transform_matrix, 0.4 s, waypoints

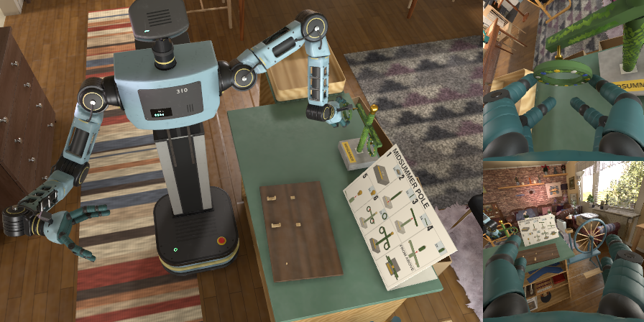R 514 -236 427, 33 94 -7, 93 -34 -11, 112, tips 19 -66 131, 19 66 131, -19 66 131, -19 -66 131. L 52 672 193, -40 67 -62, 84 -1 -54, 68, tips 18 41 131, 19 -43 131, -19 -19 128, -19 18 128. Base. Camera 1091 53 1444, -58 11 -81, 21 98 -1
right matrix: 0.127 0.934 0.333 0.514 0.034 -0.339 0.940 -0.236 0.991 -0.108 -0.075 0.427; gripper: 0.112; thumb: 0.019 -0.066 0.131; index: 0.019 0.066 0.131; middle: -0.019 0.066 0.131; ring: -0.019 -0.066 0.131
left matrix: 0.370 0.839 -0.399 0.052 0.740 -0.006 0.673 0.672 0.562 -0.544 -0.623 0.193; gripper: 0.068; thumb: 0.018 0.041 0.131; index: 0.019 -0.043 0.131; middle: -0.019 -0.019 0.128; ring: -0.019 0.018 0.128
base: 0.000 0.000 0.000

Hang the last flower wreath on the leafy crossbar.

right matrix: 0.127 0.934 0.333 0.514 0.034 -0.340 0.940 -0.237 0.991 -0.108 -0.075 0.427
left matrix: 0.376 0.836 -0.399 0.052 0.733 -0.005 0.680 0.684 0.567 -0.548 -0.615 0.192; gripper: 0.053; thumb: 0.018 0.025 0.129; index: 0.019 -0.018 0.128
